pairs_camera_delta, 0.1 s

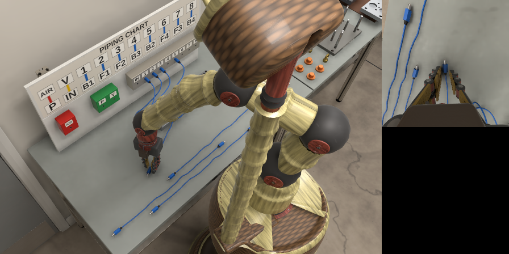R -151 144 1423, -3 57 82, -93 -31 18, 23. Base. Camera 1287, 2 -56 -83

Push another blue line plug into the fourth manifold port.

position x=-1 y=+5 z=+7 rotation rx=+0.3 ry=-0.1 rz=+0.0 | base forward=+0 left=+0 turn_left=+0.0
